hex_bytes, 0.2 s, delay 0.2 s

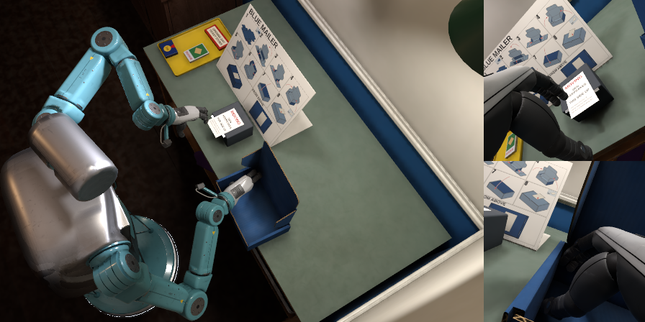R 28 1367 508, 18 81 57, 84 -42 34, 56, tips 15 12 125, 21 82 126, 4 83 126. L -150 1247 646, 9 99 6, -82 11 -56, 75, tips 15 -2 125, 22 -91 126, 4 -92 126. Base. Camera 1407, 1 92 39, 100 -1 0

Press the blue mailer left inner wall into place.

9628909037FD7F88126B48008008008008008008008008005C175A84E7DE7FC7B9369800800800800800800800800800800800800
